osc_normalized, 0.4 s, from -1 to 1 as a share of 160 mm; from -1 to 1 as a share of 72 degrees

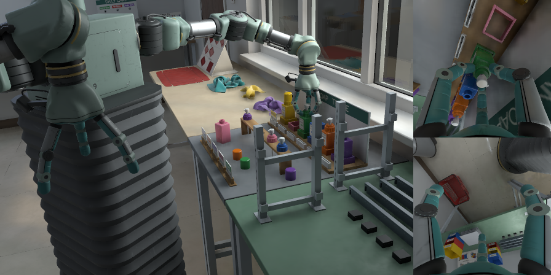R 437 -284 334, 0 0 -100, 0 100 0, 142, tips 0 -82 147, 71 41 147, -71 41 147. L 315 729 100, 0 0 -100, -35 94 0, 28, tips 0 23 146, 20 -12 146, -18 -11 146. Base. Camera 1024 -613 620, -63 68 -37, 76 65 -9

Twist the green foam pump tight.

[-0.001, -0.002, 0.000, 0.000, 0.000, 0.000, -1.00, 0.000, 0.000, 0.000, 0.000, 0.000, 0.000, 0.000, 0.000, 0.000, -0.025, -0.029, -0.008, 0.041, -0.016, -0.505, 0.82, 0.000, 0.000, 0.000, 0.003, -0.006, 0.004, 0.000, 0.000, 0.000, 0.000, 0.000, 0.000]
